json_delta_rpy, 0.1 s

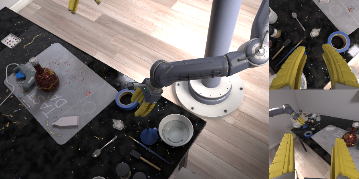R 560 -490 1051, 64 72 -26, 68 -69 -25, 110. L 789 -4 874, 42 -33 -85, -62 -78 -1, 51. Camera 1168 433 1888, -37 -42 -83, -61 78 -12

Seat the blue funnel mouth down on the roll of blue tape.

{"left": {"position": {"x": 4.8, "y": 16.1, "z": 3.1}, "rotation": {"roll": -0.2, "pitch": 0.4, "yaw": 1.5}, "grip": 0.45}}
